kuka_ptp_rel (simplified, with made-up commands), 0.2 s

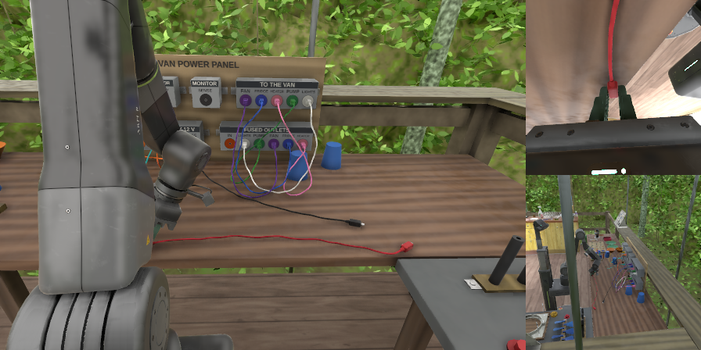R joints -2 32 110 37 57 -136, 355 71 26, -20 49 -85, -92 -38 0, 13. Torso joints 380. Base. Camera -136 -151 443, 89 -7 -46, -7 -100 2

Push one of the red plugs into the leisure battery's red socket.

PTP_REL {A1 -0.11, A2 -4.57, A3 3.16, A4 1.16, A5 -0.40, A6 3.49}
GRIP(0.3)
